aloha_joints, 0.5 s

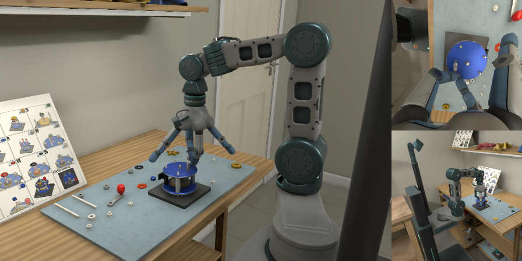R joints 64 -74 -4 116 0 68 47, 425 -99 113, 0 0 -100, 80 -60 0, 1, tips 0 -10 156, 118 0 143, 0 9 156, -119 0 143. Torso joints 523. Base. Camera -105 641 507, 55 -77 -32, -81 -58 2
[1.119, -1.290, -0.071, 2.025, 0.004, 1.188, 0.817, 0.00, 0.000, -0.010, 0.156, 0.118, 0.000, 0.143, 0.000, 0.009, 0.156, -0.119, 0.000, 0.143, 0.523, 0.000, 0.000, 0.000]

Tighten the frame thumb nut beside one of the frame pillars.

[1.145, -1.317, -0.056, 2.009, -0.003, 1.189, -0.379, 0.06, 0.000, -0.014, 0.157, 0.124, 0.000, 0.138, 0.000, 0.014, 0.158, -0.124, 0.000, 0.138, 0.523, 0.000, 0.000, 0.000]
